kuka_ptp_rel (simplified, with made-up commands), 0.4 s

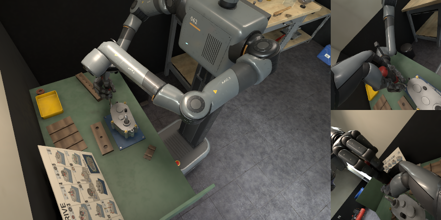R joints 2 61 -42 92 -2 49 133, 465 -176 1084, -19 98 0, 98 19 0, 5, tips 17 36 123, 24 58 124, 6 57 124, -14 58 121. L joints 72 15 -62 83 93 -69 -38, 471 -200 1139, 0 0 -100, 39 92 0, 21, tips 17 -28 123, 25 -66 124, 6 -65 123, -13 -40 60. Torso joints 843. Base. Camera 698 392 1807, -42 -39 -82, -77 63 10

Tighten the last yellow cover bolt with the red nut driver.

R: PTP_REL {A1 0.06, A2 -0.03, A3 -0.03, A4 -0.06, A5 0.00, A6 0.01, A7 0.03}
R: GRIP(4.1)
L: PTP_REL {A1 1.27, A2 -2.75, A3 1.16, A4 -5.34, A5 3.59, A6 -4.43, A7 -10.05}
L: GRIP(7.7)
L: SET_thumb({thumb_x -0.2, thumb_y 5.3, thumb_z 1.2})
L: SET_index({index_x 0.5, index_y -2.5, index_z 1.6})
L: SET_middle({middle_x 0.0, middle_y -2.0, middle_z 1.1})
L: SET_ring({ring_x -0.1, ring_y -1.5, ring_z -2.1})
